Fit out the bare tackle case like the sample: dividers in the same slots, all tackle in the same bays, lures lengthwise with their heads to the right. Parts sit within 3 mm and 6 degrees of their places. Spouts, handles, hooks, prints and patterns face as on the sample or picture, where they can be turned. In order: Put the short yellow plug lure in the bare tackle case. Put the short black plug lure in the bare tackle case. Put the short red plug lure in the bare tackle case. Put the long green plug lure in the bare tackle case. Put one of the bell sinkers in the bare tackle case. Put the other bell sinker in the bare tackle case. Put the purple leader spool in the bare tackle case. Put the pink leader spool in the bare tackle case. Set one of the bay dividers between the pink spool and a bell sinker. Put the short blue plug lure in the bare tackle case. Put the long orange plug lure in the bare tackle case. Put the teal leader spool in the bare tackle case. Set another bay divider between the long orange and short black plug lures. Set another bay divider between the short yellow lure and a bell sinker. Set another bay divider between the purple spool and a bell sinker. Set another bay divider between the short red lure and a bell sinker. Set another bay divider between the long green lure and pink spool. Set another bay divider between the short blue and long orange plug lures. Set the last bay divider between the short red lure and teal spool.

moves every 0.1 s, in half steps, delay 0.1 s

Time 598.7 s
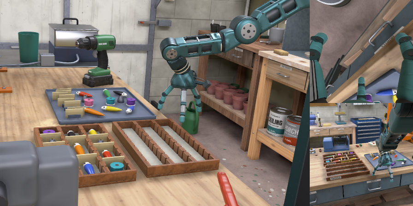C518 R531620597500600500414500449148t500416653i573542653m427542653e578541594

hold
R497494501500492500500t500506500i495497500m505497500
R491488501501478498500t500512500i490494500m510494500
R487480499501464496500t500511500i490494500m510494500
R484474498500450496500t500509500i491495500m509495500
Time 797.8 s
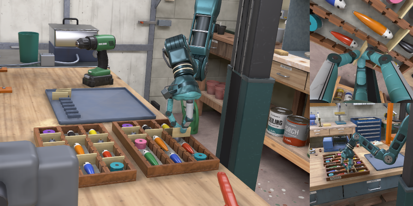C518 R527610529503600498463503593000t500489653i506503651m494503651e541580603

Ri480482481m519482483
Ri480482481m519482483
Ri480482481m519482483
Ri480482482m519482484
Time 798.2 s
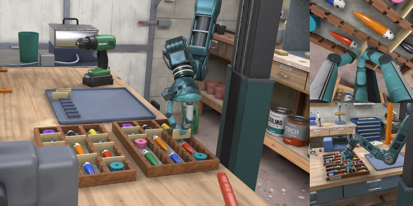C518 R528611529503600498463503593000t500489652i506503651m494503651e541580603

R500502500i480482482m518482484
R500504500i480482482m518482484
R500508500i480482482m518482484
R500514500i480482482m518482484
R500518500i481482482m518482484
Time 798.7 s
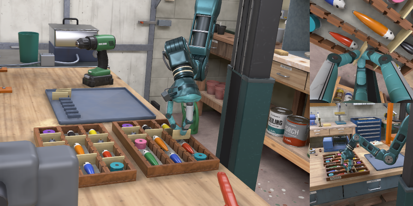C518 R528612529503600498463503593000t500489652i506503651m494503651e541580604

R498516499i481482482m518482484
R497512500t500522487i483487486m516487488
Rt500509496i494494496m506494496
Rt500499500i501500500m499500500
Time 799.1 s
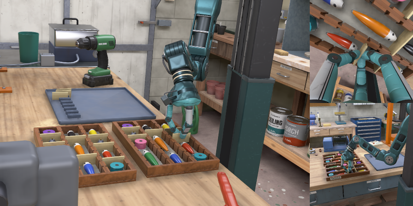C518 R528615529503600498463503593000t500489652i506503651m494503651e541580604

Rt500499500
R498502499t500499500i501501500m499501500
Rt500499499i502501499m498501499
Rt500498499i503502500m497501500
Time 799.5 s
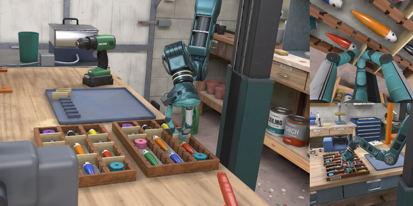C518 R527615529503600498463503593004t500486653i507504652m492504652e541580605

R500500500t500498499i503502500
Ri502501500m498501500
Rt500501500i502501500m498501500
Rt500501500i502501500m498501500
Ri502501501m498501501
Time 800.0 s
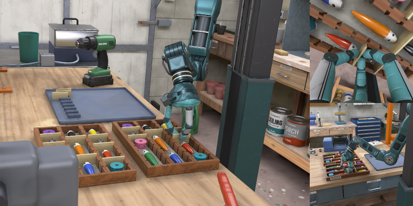C518 R527615529503600498463503593010t500484652i511506651m489506651e541580605

Ri502501501m498501501
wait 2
R500484500
R500470500
R501472496503500502500
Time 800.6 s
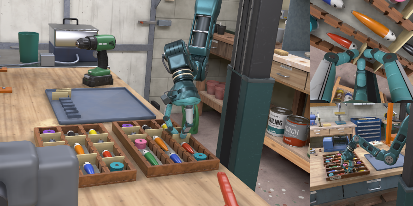C518 R527613529503600498463503593013t500485652i513507652m487507652e541580604

R505484491503500505500
R507496488
R506504487502500501500
R503510492
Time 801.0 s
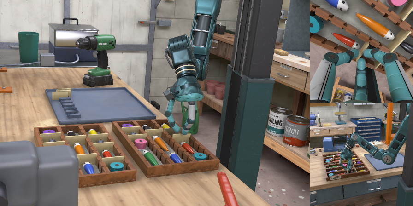C518 R528610527500600499463501593013t500485652i513507652m487507652e541579601

R501514498
R499514502
R499514502
R500510500
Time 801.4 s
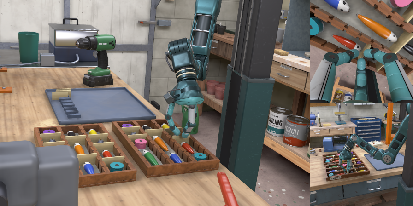C518 R528612526500600500463500593013t500485652i513507652m487507652e541579601

R500506500i501501501m499501501
R500494500
R500482500
R500482500
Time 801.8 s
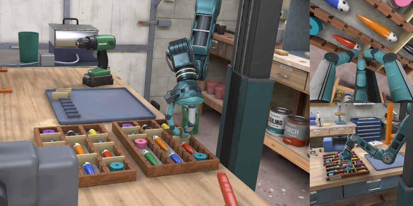C518 R529612526500600500463500593014t500485652i513508652m487508652e541579601

hold
hold
hold
R491484505497492508500
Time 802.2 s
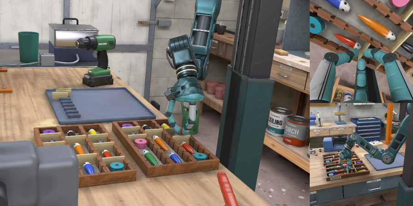C518 R529610526500600500463500593014t500485652i513508653m487508653e541579600

R480470512495482516500
R469472524495468526500
R458478533494458536500t500497500i502501500m498501500
R449484539496450543500t500492500i507504500m493504500
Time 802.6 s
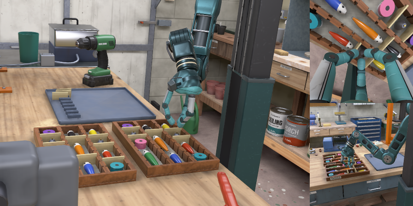C518 R524605529489599496451498587014t500485652i513508653m487508653e541579602

R442488541500446548500t500487500i512507500m489507500
R440494544504444549500t500484500i515509500m485509500
R438498546507442549500t500482500i516509500m484509500
R437500547511442547500t500482500i516509500m484509500
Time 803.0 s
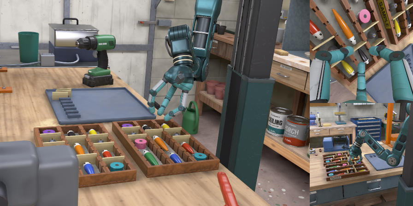C518 R511602537459590484425477562038t500472652i524514653m477513653e542582609

R435500550511442547500t500485500i513508500m486508500
R432500553511440544500
R430502557512438543500t500496500
R431502558512438543500
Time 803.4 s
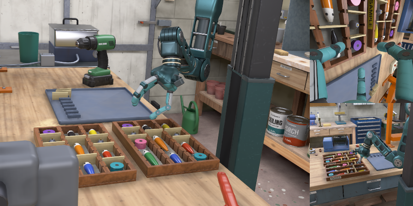C518 R494602550440572465420442517078t500452652i541523653m459524653e544584620

R432502561512438543500
R430502562513438541500
R429500564517438539500
R428500568521438537500
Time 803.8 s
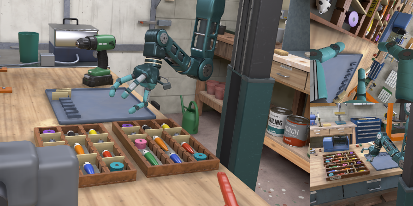C518 R479602563443558442443421477080t500452653i541524653m458524653e548585628

R428500568524438534500
R427500567529438531500
R428498565532438528500
R429498564534436524500
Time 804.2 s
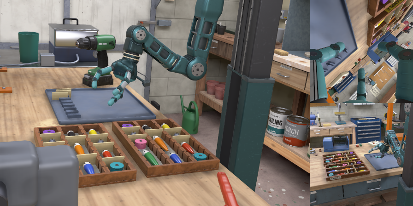C518 R464602578460558429482419443080t500452653i541524653m458524653e541584628

R432498561537436521500
R433496559537438521500
R435496556537438521500
R438498553537438521500
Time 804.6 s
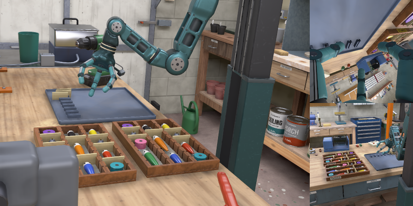C518 R450602592483572433527438427080t500452653i541524653m458524653e524581627

R437498550537436521500
R439498548535436523500
R440498547534438522500
R441500545534436522500
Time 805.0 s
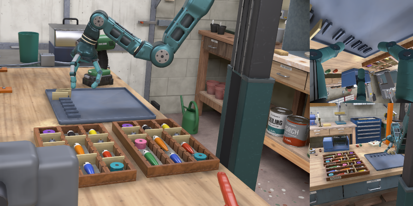C518 R436602603500587450569464437080t500452653i541524653m458524653e510574627

R441502542535436520500
R446508539530440516500
R453512534526448513500
R465518525521460509500
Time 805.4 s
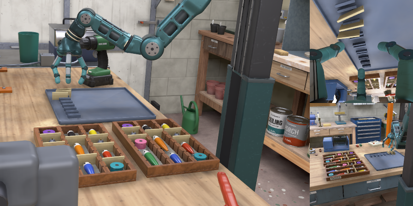C518 R424603613506596474594486470080t500452653i541524653m458524653e500568628

R478522515513474506500
R491516508508488503500
hold
hold
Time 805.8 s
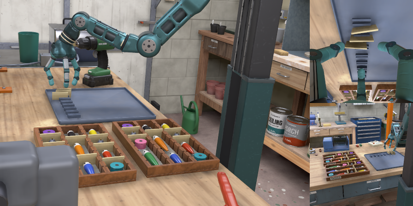C518 R420607617507598484599491485080t500452653i541524653m458524653e497566628

R501500498500500500500
hold
R500508500
R501522498500498500500
R501532498
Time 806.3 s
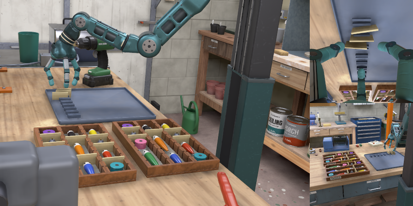C518 R420608617506598484599491486080t500452653i541524653m458524653e497566628

R501532498
R501526498
R501518498
R500510500
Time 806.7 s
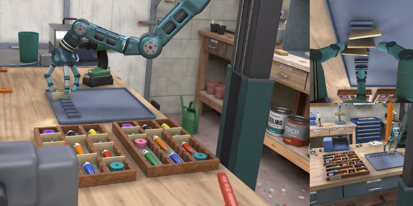C518 R420614616507598484599491487080t500452653i541524653m458524653e499567628

hold
hold
Rt500503500i497499500m502499500
Rt500509500i493496500m507496500
R500500500t500512500i489494500m511494500
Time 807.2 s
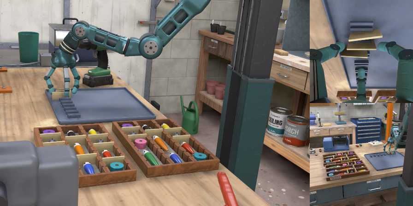C518 R420616616507598484599491487080t500452653i541524653m458524653e499567628

Rt500511500m510494500
Rt500503499i495497499m504498499
Rt500507497i488493496m507496497
Rt500512496i482490494m512493495
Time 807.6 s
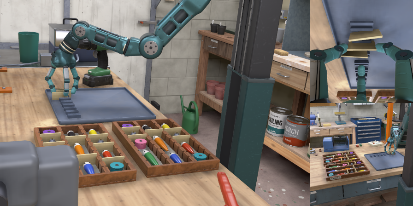C518 R420616616507599484599491487063t500460653i537521653m468519653e499567628

hold
Rt500517496i482489494m509495497
hold
Rt500516497m502499500
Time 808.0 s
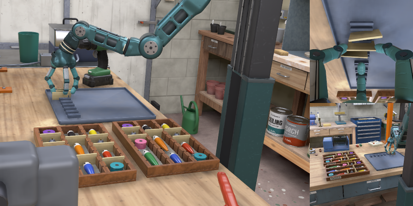C518 R420616616507598484599491487053t500459652i535520652m480512648e499567628

hold
hold
hold
hold
hold
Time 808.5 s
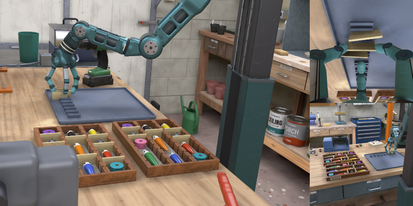C518 R420616616507598484599491487051t500460653i535520652m481511648e499567628

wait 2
R500480500
R500462500
R504454495
R511456486
